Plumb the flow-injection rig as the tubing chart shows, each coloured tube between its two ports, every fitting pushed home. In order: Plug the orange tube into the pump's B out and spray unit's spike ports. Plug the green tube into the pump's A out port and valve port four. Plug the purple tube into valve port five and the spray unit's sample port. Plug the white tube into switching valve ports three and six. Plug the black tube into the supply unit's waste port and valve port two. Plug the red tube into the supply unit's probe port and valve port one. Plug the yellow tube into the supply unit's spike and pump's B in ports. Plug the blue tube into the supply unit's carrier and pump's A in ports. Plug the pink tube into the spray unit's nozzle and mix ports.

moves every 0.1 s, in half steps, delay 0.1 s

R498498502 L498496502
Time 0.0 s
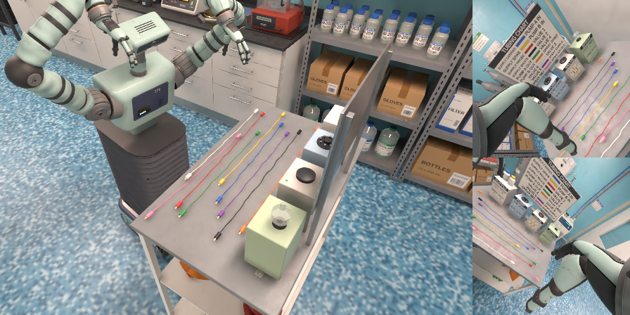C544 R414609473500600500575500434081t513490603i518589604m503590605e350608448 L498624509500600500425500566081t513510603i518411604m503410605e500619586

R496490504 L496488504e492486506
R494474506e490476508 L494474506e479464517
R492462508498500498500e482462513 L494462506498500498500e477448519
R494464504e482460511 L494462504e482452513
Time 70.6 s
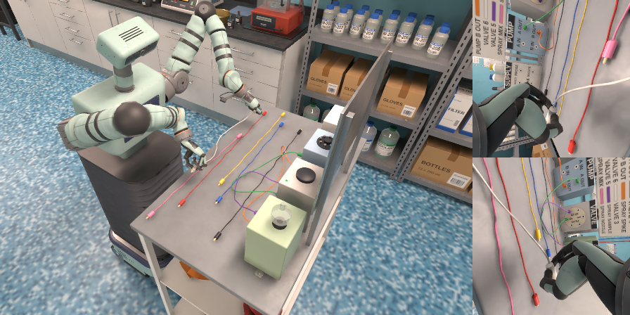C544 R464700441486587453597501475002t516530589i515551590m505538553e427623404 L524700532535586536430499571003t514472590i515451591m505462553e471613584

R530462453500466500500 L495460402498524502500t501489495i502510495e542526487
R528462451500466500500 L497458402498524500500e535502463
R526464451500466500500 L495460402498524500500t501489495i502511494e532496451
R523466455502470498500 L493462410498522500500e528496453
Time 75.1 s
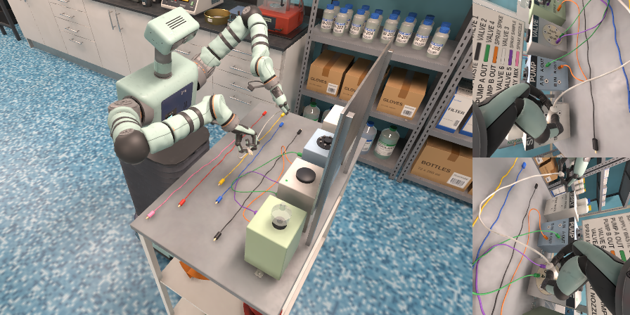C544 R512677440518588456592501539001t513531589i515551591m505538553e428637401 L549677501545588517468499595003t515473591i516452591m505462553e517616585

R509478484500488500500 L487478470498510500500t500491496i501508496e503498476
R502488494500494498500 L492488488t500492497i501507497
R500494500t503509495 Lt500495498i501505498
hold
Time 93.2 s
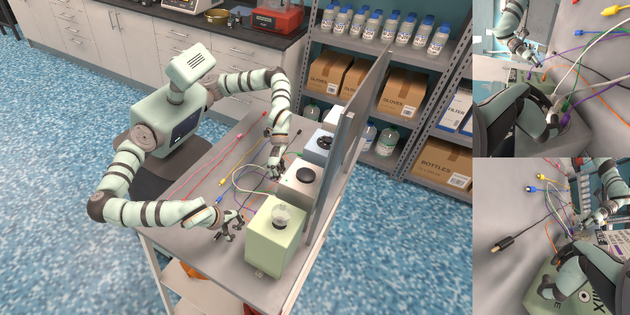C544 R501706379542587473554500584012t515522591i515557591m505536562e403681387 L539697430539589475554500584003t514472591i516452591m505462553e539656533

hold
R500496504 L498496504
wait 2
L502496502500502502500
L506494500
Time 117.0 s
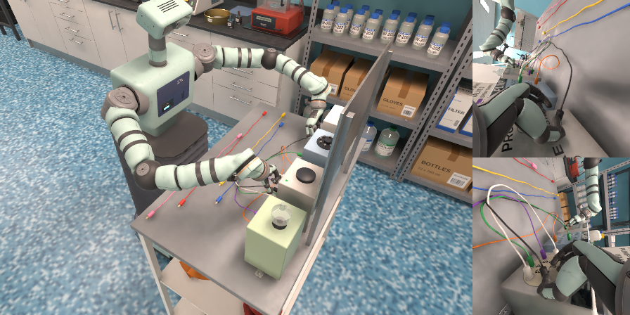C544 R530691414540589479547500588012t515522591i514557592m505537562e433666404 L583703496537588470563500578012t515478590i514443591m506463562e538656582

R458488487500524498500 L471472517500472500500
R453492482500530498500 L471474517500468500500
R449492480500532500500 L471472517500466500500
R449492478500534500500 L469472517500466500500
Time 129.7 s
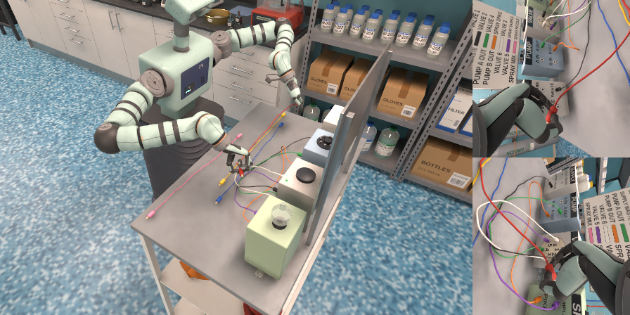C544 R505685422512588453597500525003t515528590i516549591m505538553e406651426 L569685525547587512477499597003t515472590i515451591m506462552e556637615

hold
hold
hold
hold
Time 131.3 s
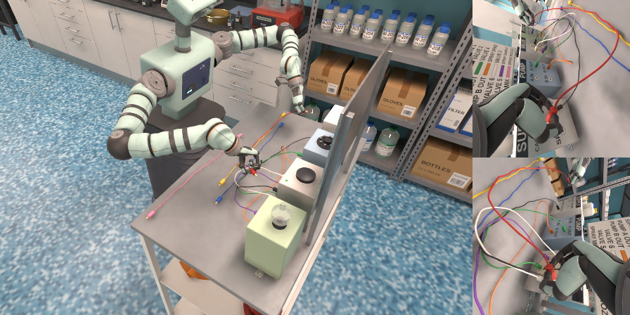C544 R516687426528588462581501559003t515528590i516549591m505538553e414656426 L571688513546588493517499598003t514472591i515451591m506462552e558642612

R524500513502468500500t500509497i502491495 L503504472500534500500t501490495i502511493
R526500511502470500500t500510496i501490494 L503504472500534500500t501489495
R528502509500470500500 L503506470498532502500
R532504503500474500500t501510495 L509506468498530502500
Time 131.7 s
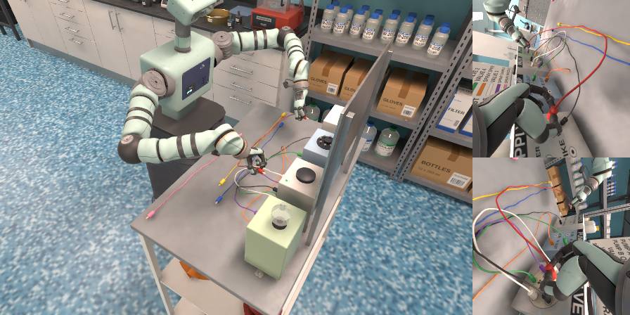C544 R521688428535589469566500575003t514528590i515549591m505538553e420660426 L572690507543589483539499592001t513471590i521453591m506462552e558644609

R534506497500480500500 L517508469498526500500t503490496
R536508489500486500500 L525510469498516500500
R536508485500492500500 L531510473500508500500
R528506485 L529508481500504498500t505490496
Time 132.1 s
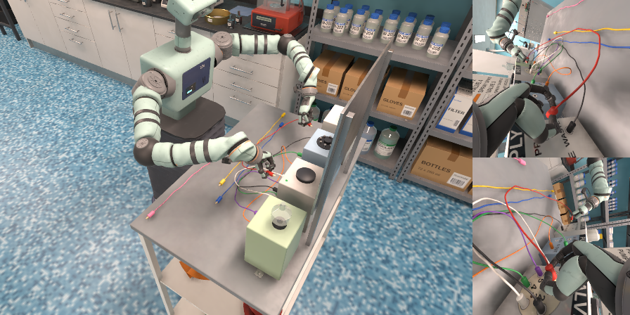C544 R530690426539589475555500584003t514528590i515549591m505538553e430663427 L577692499538589475554500584000t512471590i522453591m506462552e559650601

R518504489 L520506489
Rt501509496
Rt500505498i501494496 Lt505493497i495508495
Rt500503499i501495497 L498496502t505496498i495505497
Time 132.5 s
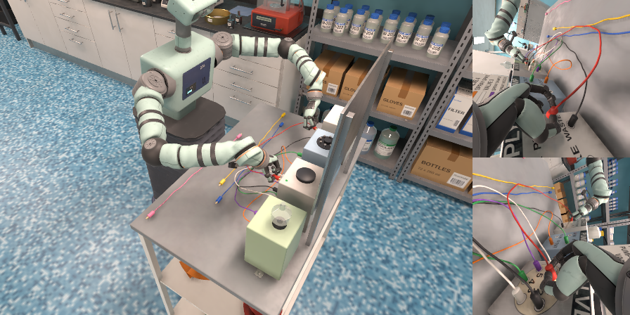C544 R534691424539589475554500584003t514528590i515549591m505538553e436664428 L580694497538589475555500584001t512471590i522453591m506462552e559652597

Li496505497
R500498502 Li501504498
Lt501494498
L498496502
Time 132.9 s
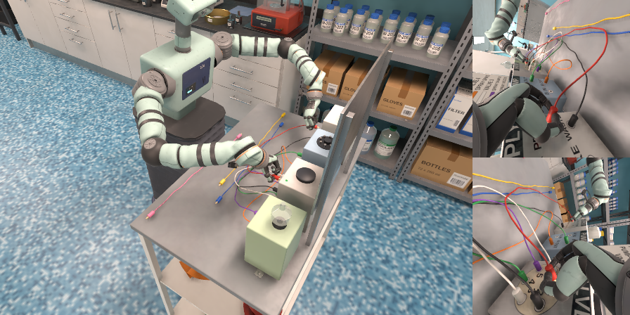C544 R534691424539589475554500584003t514527590i515549591m505538553e436665428 L580694497539589475554500584003t517473591i515452591m506462552e559652597

R498496502
hold
hold
R500496500 L500496500502502504500
R502496500502500502500 L502496500506504510500
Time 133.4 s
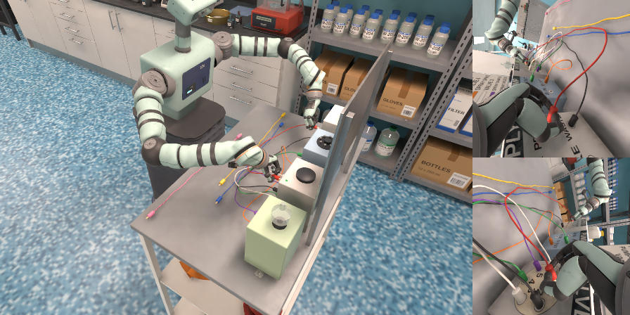C544 R534691424539589475554500584003t514527590i515549591m505538553e436664428 L580694497538589475555500584003t517472591i516451591m506462552e559653596

R504496500502500504500 L504498498510508514500
R504496500502500504500 L506498496511512516500t499495498
R504496498 L506496498511510516500t499494497i501506497
R502496500500500502500 L502496500508506512500t499493497i501507496
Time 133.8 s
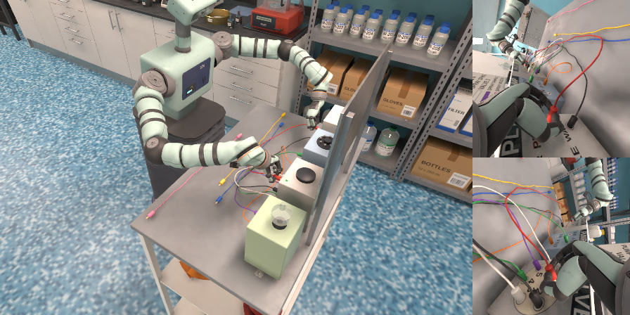C544 R535691424537590476554500584003t514527590i515549591m505538553e438664429 L581694496528594479559501580003t516472591i516451591m506462552e559653590

R500496502 L498496500504504506500t500494497i501506496
Lt500495498i500505497
L498496502i501505497
hold
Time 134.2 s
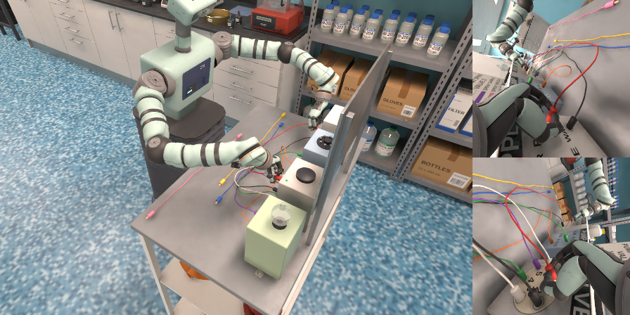C544 R535691423536590476554500584003t514527590i515549591m505538553e439664429 L582694496521596482562501578003t515472591i515451591m506462552e558653586

hold
hold
L498496502496500496500
R500496502 L498496502494498492500
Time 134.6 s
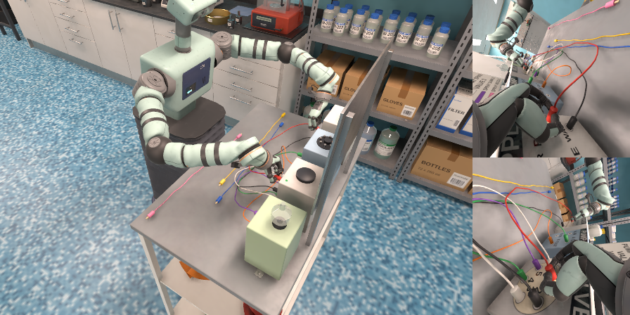C544 R535691423536590476554500584003t514527590i515549591m505538553e439664429 L582694496522596482562501578003t515472591i516451591m506462552e558653586

R500496500500498500500 L500496504490498488500e504498514
L500496504489498484500
R500496502 L498496502490498486500
R500496502 L500498502492500492500
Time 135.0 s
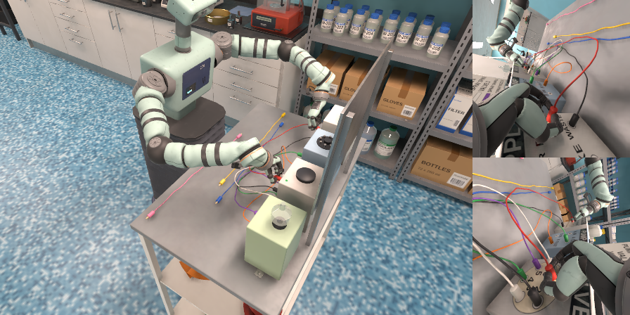C544 R535691423536590477554500584003t514527590i515549591m505538553e440664429 L582693495532591475561500579003t515472591i516451591m506462552e559653592

R502496500 L502498500496500496500
R504498498500498500500 L504498498
R506498496 L506496496
R506496496 L506496498
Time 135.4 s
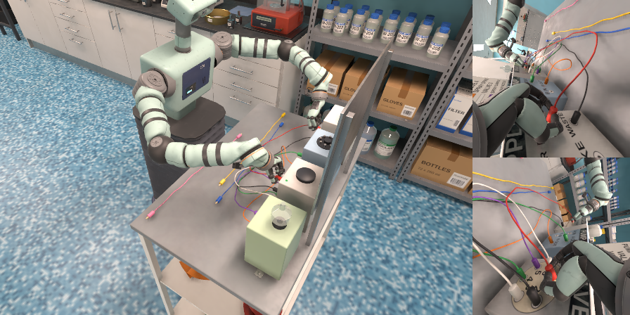C544 R537691423536591477553500585003t514527590i515549591m505538553e442664430 L584694495534590473561500579003t515472591i516451591m506462552e559653592

L502496500
Rt500506498 L500498500t500494497i501507497
Rt500504499i501496498 Lt500495498i501505498
Rt500506498i501495497 Li501506497
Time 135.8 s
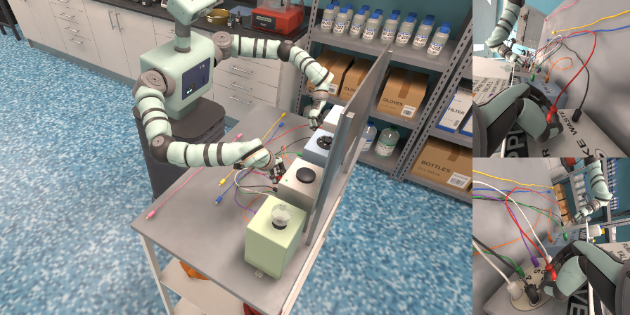C544 R537691422536590477553500585003t515527590i515549591m505538553e443663430 L584693494535590473561500579003t516472591i516451591m506462552e559654591

Rt501508497i502492496 Lt499492496i501508495m500500501
R500498500500494498500t501514493i502487492m500500501 L500498502498506498500t500487493i502513492
R500500500498484498500t502519489i503483488 L502500502498514496500t501481489i503517488
R502500498498478498500t502521487i503481486 L504500500498520498500t502479487i505519486
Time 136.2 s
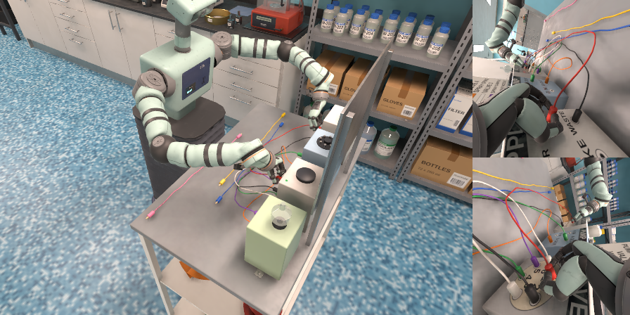C544 R537691422537590478551500586003t515528590i517548591m505538553e443664430 L584693494535589472562500578003t515472590i515451591m506462553e559654591

R504500496500478500500 L508500498500522500500
R506498494500484500500t502521487m500500499 L510500498500518500500t501479487
R508498492500488500500 L512498496500512500500i505519486
R508498492500490500500i504480485 L512498496500510500500
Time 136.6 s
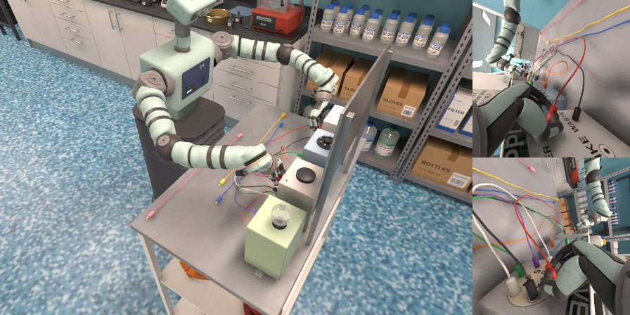C544 R538691421541590484537500593002t516529590i516549591m505538553e449663433 L585694494531589466574500567002t517471590i515451591m506462553e558657587

R510498492500494500500 L512500496500506500500
R512498494500504502500 L512500492502496500500
R514496496500512502500 L512498490502488502500
R514496496500510500500 L510498492500490502500
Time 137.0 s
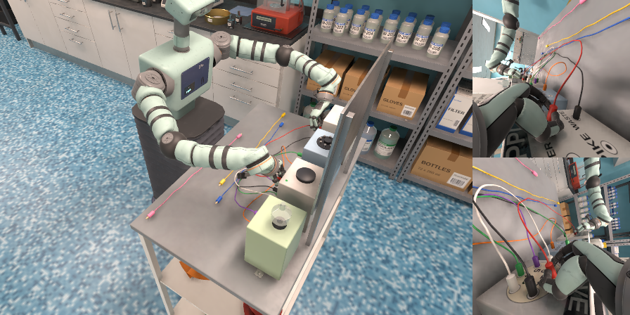C544 R538691421541590485535500594001t517530589i516549591m505538553e451663433 L585694494530589466576500566001t518471590i515451591m506462553e558657585

Rt499519489 L510500496
Li505520485m500500499
Rt500519488i504480486
hold
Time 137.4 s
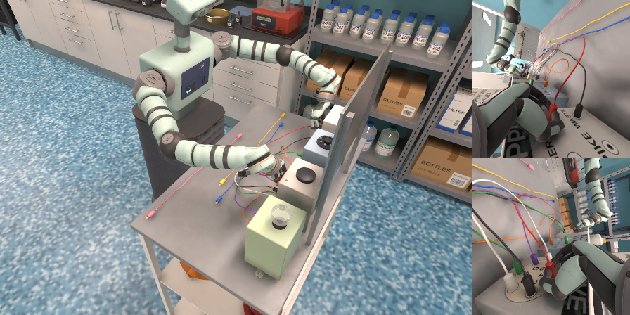C544 R539691421540590483538500592001t518530589i516549591m505538553e450663433 L586693493531589467573500569001t518470590i515451591m506462553e558657585

R502498498
R500498500 L502498500
Rt500515491i503484490 L498498500t499485491i504516489
R498498500t500505497i501494497 Lt499495498i501506497
Rt500499500i500500501 Lt500501500i500499500
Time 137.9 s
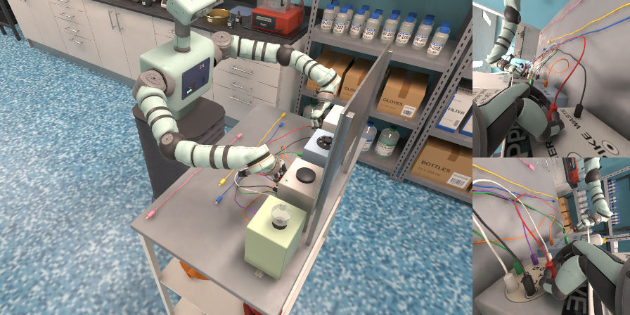C544 R539691421540590483539500592001t518530589i516549591m505538553e449663433 L586693493531589467573500569001t518471590i515451591m506462552e558656586

R500498500t500499500i500501500 Lt500501500
Rt500498500i500502500 L500498500t500502500i500498500
Rt500498500i500502499 Lt500502500i500498500
Rt499495501i499504499m500500501 Lt500505501i500496500
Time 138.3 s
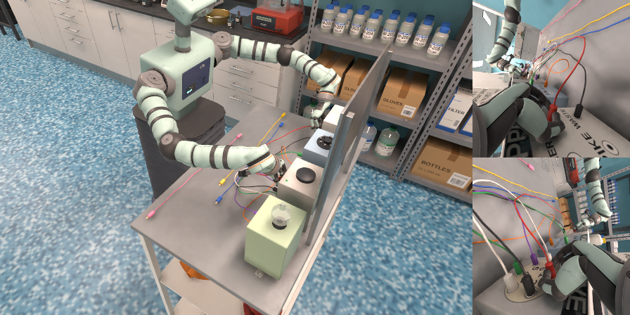C544 R540691420540590483539500592004t518528589i515551592m505538553e449663433 L586694493531589467573500569005t518473590i515449591m506462552e558656586

Rt498495501i499505500m500499505 Li499497500
Rt497497501i499504500 Lt500503500m500500501
Ri500501500m500500505 Lt499500500i500499500m500501503
R496494504t498498500i500502500m500500505 L496494504t498502500i500497500m500501505
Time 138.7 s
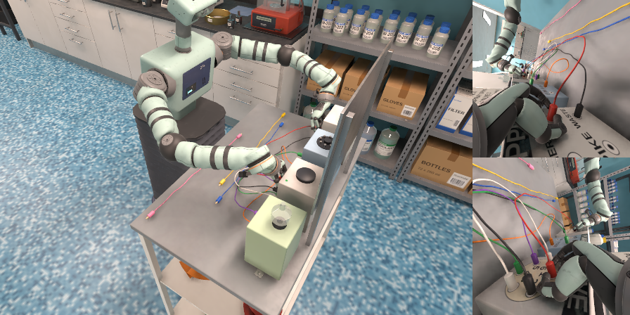C544 R540691420540590483539500592010t516523590i515556591m505537556e449663433 L586694493531589467573500569010t518477591i515446591m506462552e558656586

R490484508 L490482508t497502500m500500505
R484472511m500499503 L484470513t497502500m500500505
R473468517500506500500 L475468521500494500500m500500505
R467470521500514500500m500500501 L471474527500486500500
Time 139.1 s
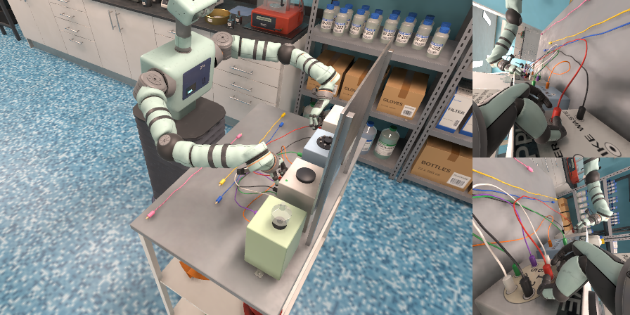C544 R538689421540590483539500592013t515522590i515557591m505537561e447662432 L585690494531589467573500569013t516478591i515443591m506463558e559655588

R459478527500522500500 L465480535500478498500t499500500m500501503e504472552
R453486531498528500500e431488482 L461484541500470498500e500464560
R449490530498532500500 L459488545500466500500e496462560
R449492530500534500500 L458492547500464500500
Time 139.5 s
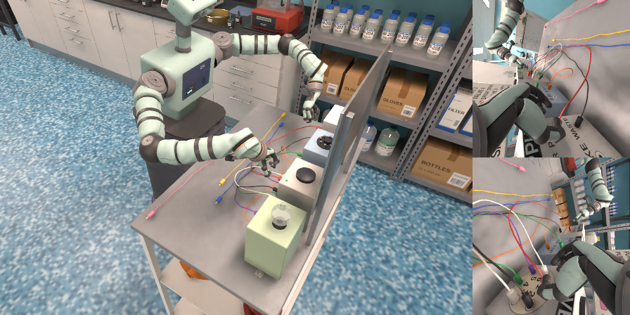C544 R529684426537590475553501585013t514521590i515557591m505537562e433660427 L577686501537589473560499580012t515478591i515443591m506464562e559648601

R453500529500536498500 L464500549500464500500
R457508525500536498500 L472506549500464500500
R459514523500534500500 L478512547500464500500
R461518519500534500500 L480516547500462500500
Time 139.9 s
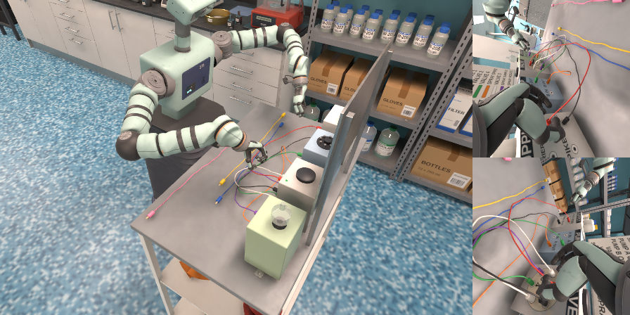C544 R517685433528589464577501564013t514521590i515557591m505537562e415655426 L569687513545588486532499595012t514478591i515443591m506464562e557640615

R463518517498536500500 L482518547500462500500
R463518519498536500500 L484516548500464500500
R463518519500536500500 L484516548502464500500
R465520517500536500500 L484518548502462498500
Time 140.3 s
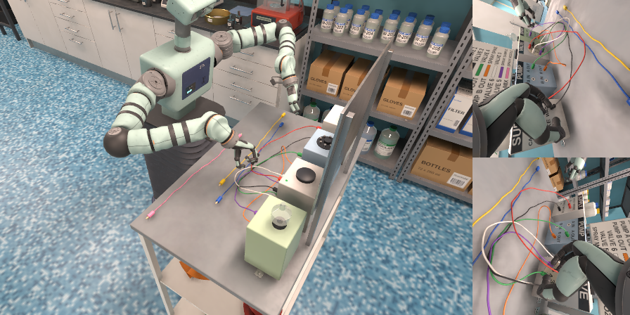C544 R510689436519588457590502544013t514521590i515557591m505537562e410653426 L566691523547588497507500600012t514478591i515443591m506464562e556640619

R466518515498536500500 L485518546500462498500
R465518517498536500500 L485516546500462500500
R463520517498536500500 L484516548502462500500
R463518517498536500500 L484516548502464498500
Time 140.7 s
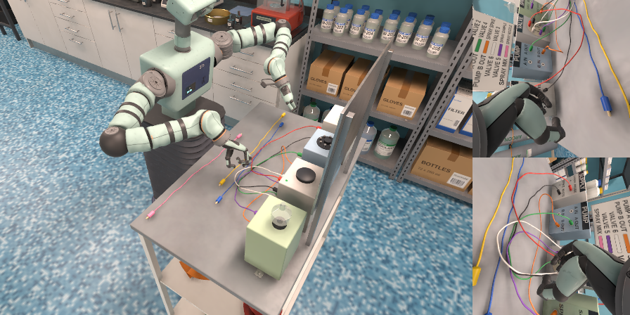C544 R501695439505588452599501514013t514521590i515557591m505537562e408653426 L563696535546588513475499597012t514478591i515443591m506464562e555641622

R465518517498536500500 L484518548502464498500
R465520517500536500500 L484518548502462500500
R466520515500536500500 L487518546500462500500
R468522513498538500500 L487522544500462498500
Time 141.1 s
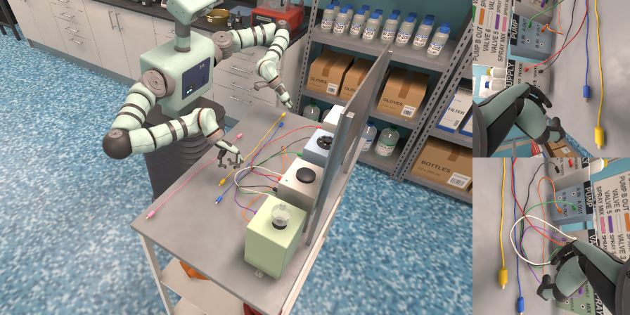C544 R494699442494587452599501490013t514521590i515557591m505537562e410656426 L560699544543587524452499588012t514478591i515443591m506464562e555642622

R476526511498538502500 L491526538502462498500
R484530507498536502500 L497530528502462500500
R490532502498534500500 L503532520502464500500
R496530500498530500500 L506530512502470498500
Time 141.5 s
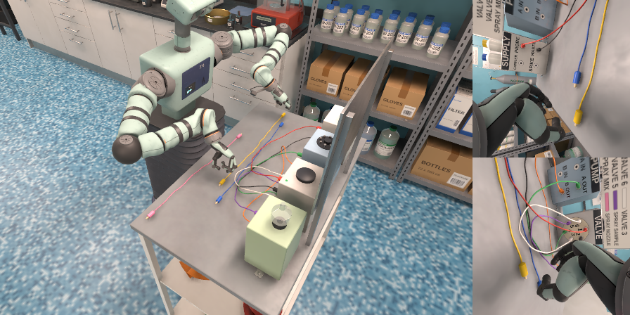C544 R487706444479587454591500459013t514521590i515557591m505537562e418663426 L558706553534587536426500568012t514478591i515443591m506464562e557646617

R498524500498522500500 L502522508502478498500
R498514500500514500500 L500514506500484500500
R498504502500508500500 L500506504500492500500
hold
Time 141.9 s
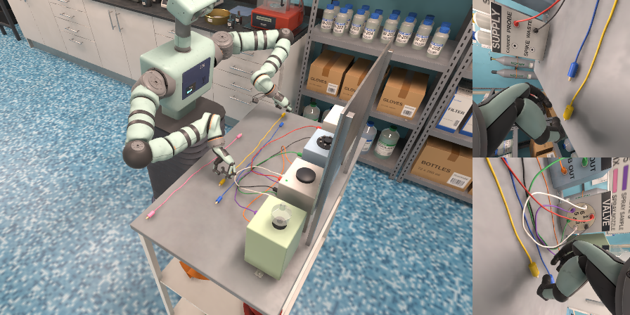C544 R487711444473586458584500446013t514521590i515557591m505537562e423666427 L559711555528587542417500555012t514478591i515443591m506464562e558648614

R498498502
hold
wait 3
L500496500
Le500494494
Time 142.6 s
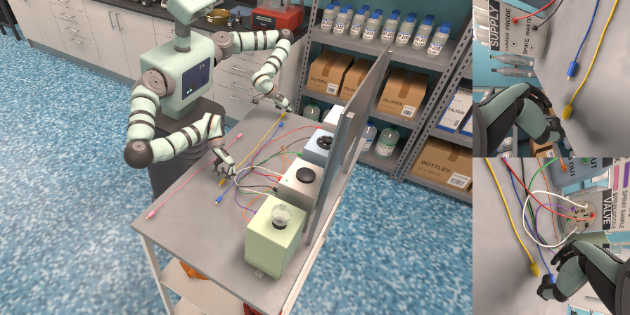C544 R487711444473586457584500446013t514521590i515557591m505537562e423666427 L559712555528586542417500555012t514478591i515443591m506464562e558648613

hold
hold
hold
R498512504t500501500i500499500 L496510502500498500500t500499500i500501500
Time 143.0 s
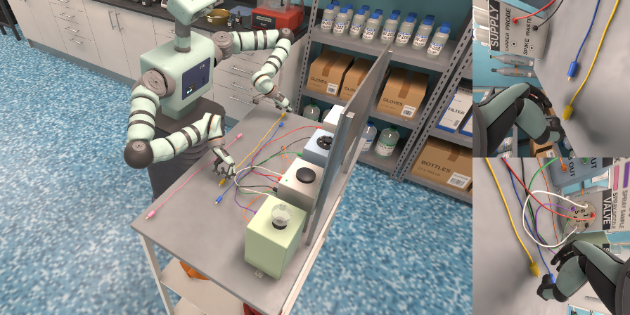C544 R487711444473586457584500446013t514521590i515557591m505537562e423666427 L559712555528586542417500555012t514478591i515443591m506464562e558647613

R498524504t500505499i500495499m500500499 L496524502
R498526502t500502500i500498500m499500500 L498528502
R498524502t500506498i501495498m500500498 L498526502
R498522502500498500500t500498501i500502501m500500501 L496522502
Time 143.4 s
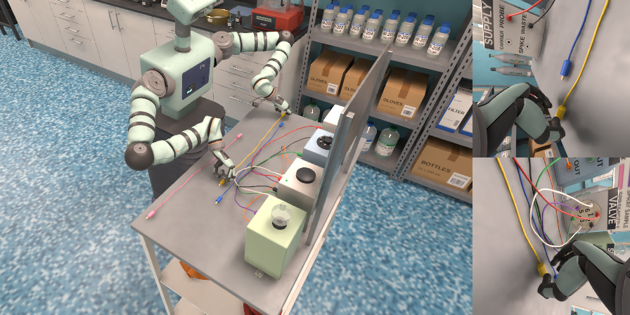C544 R487716444473586458584500446009t514524590i515555591m505537562e422669427 L559716555527586543416500555011t514478591i515444591m506464562e558650612

R498518502 L496518502
R498510502500500500500 L498508500
hold
hold
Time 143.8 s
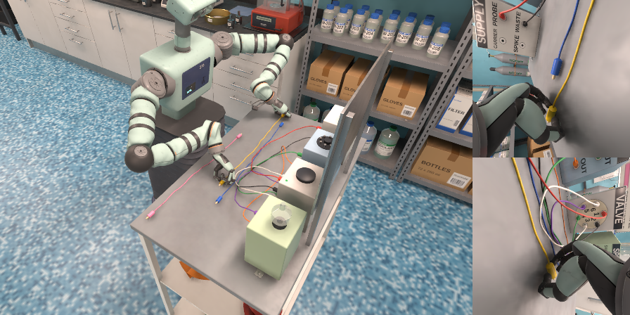C544 R487720444473586457584500446009t514524590i515555591m505537562e422672428 L559720555528586542416500555011t514477590i514444591m506464562e558653611

Rt500498501 Li500500501
Rt501501501i500499501 Lt501498501i500502501
Rt500504501i500496501 Lt501496501i501504501
Lt501496500
Lt501496500i501505500
Rt501502500i500496501 Li501505500
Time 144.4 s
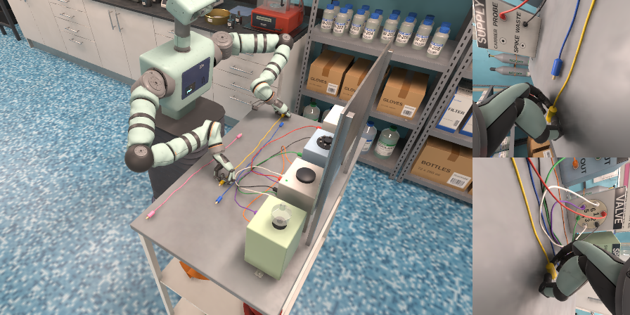C544 R487720444473586457584499446006t513526590i515553591m505537562e422672428 L559720555528586542416500555006t514474591i515447591m506464562e558653611

Rt501502500i500496501
Ri500496501 Lt500498500i500504501
Rt501498500i500500501 Lt501500499i500501499
Rt501502498i501496498m500500499 Lt501496497i501505497m500500498
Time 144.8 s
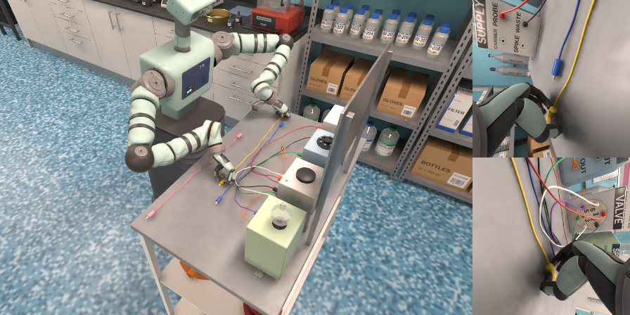C544 R487720444473586457584499446003t514528590i515551591m505537562e422672428 L559720555528586542416500555003t514473590i515450591m506464562e558653611

Rt502506496i502492496m500500497 Lt502492495i502508495m500500497
Rt502510495i502490495 Lt502491496i502509496
Rm500500497 Lt501490496i501510496m500500497
Rt501510496i501490496m500500497 Lm500500497
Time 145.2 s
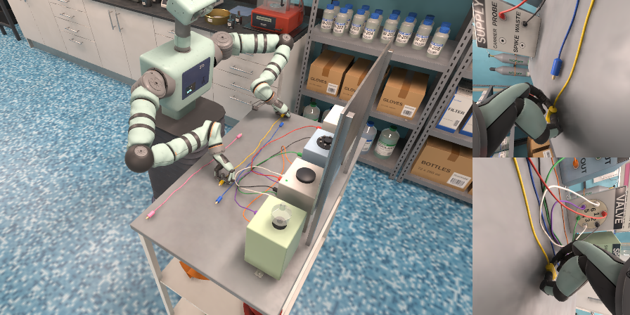C544 R487720444473586457584499446003t514528589i516550590m505537560e422672428 L559720555528586542416500555003t515472589i516450590m506464560e558653611

L498502502
Rm500500497 Lt501490496i502510496m500500497
R498498502 L498500502
R500486506 L496488500
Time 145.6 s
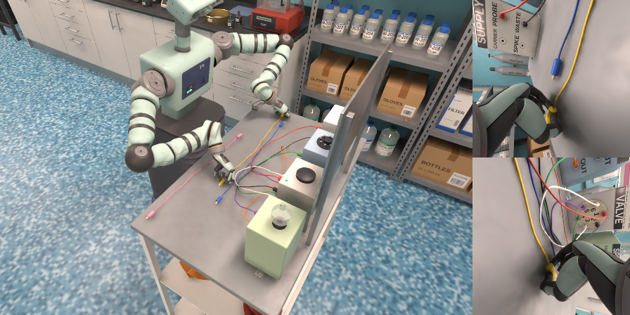C544 R487720444473586457584500446003t514528590i515550590m505537557e422672428 L559720555528586542416500555002t515472589i515451591m506464556e558653611

R504470510m500500498 L494472496m500500498
R507452518500496500500t501507497i501494497m500500498 L496450488500502500500t501492496i501508495m500500498
R513442526500492500500t501504498i501496498m500500498 L499438482500506500500t501495498i500505497
R521450539500484500500m500501498 L511436478500514500500t501496499i500504498m500499498
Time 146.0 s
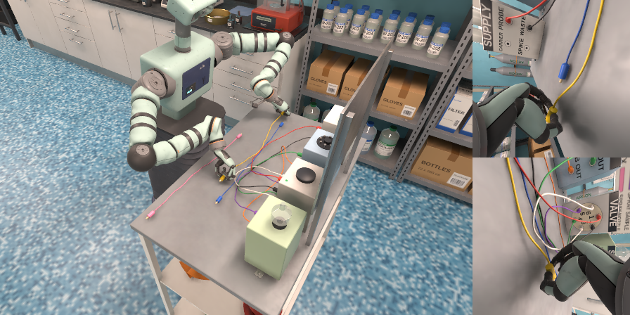C544 R489713447474586457585500448003t514528590i515550591m505537554e426668427 L558712553528586542417500556002t514472590i516451591m506464554e558647610

R528464549502474500500 L525438473500522500500
R532470557502468502500 L535438469500528500500i501505497
R534470561500466502500 L539436465500532500500t500494497i501506496
R534470561502466500500 L539442465498532502500t501493497i502507496
